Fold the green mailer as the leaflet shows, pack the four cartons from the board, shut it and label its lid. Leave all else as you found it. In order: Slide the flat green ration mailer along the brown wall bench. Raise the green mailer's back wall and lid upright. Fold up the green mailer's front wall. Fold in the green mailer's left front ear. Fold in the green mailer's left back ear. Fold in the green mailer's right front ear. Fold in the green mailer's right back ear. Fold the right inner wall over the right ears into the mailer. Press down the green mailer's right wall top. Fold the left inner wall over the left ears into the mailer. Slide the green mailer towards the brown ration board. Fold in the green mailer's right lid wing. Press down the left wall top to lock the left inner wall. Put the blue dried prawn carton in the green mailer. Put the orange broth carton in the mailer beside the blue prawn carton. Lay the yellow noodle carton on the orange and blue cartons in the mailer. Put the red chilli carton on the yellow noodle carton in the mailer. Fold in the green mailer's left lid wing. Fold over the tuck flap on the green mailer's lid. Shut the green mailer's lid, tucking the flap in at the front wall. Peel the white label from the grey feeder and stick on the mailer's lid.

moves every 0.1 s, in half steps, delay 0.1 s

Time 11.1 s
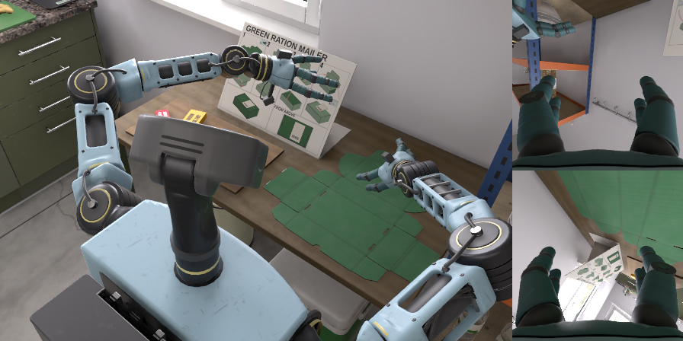C542 R586698468501558582429558460112t519434631i519566631m481566631r481434631e581631354 L541653495594531515484502599112t519566631i519434631m481434631r481566631e421636453

R560528454487514466500e530528471 L506576525540508534500
R573534448485518458500e548560458 L510592527547510541500
R586540442486522450500e546572460 L513608532554512548500
R594544439485524446500e537572468 L512616539559512551500
R594544439485524444500e525564480 L509620541561512553500e574500507
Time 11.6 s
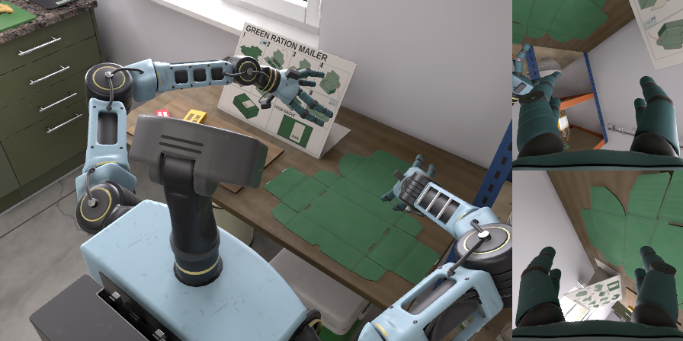C542 R601705458527561574443573461112t519434631i519566631m481566631r481434631e589641347 L543672502584550521496468595112t519566631i519434631m481434631r481566631e430634455

R594546439483524444500e513550492 L509620541563512553500e576512506
R579540447486520452500e504536501 L508622539563512553500e578526508
R549526464491514469500 L510622539563514553500e582536505
L512624539563512553500e582550503
L512624539563512553500e583570503
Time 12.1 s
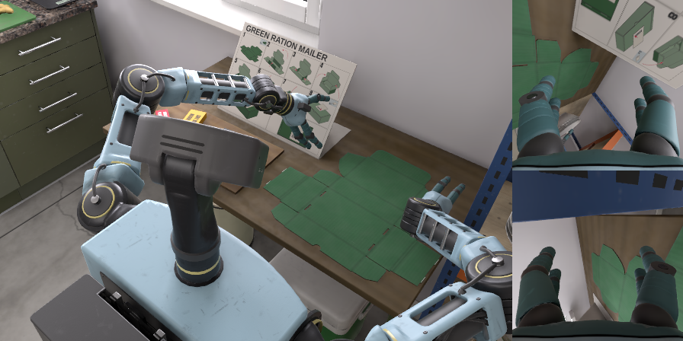C542 R617713449555553564463584461112t519434631i519566631m481566631r481434631e591647345 L544698511564566539524435572112t519566631i519434631m481434631r481566631e445639456

L509606533554510544500e571572501
L505568519535506529500
L501532508
hold
hold
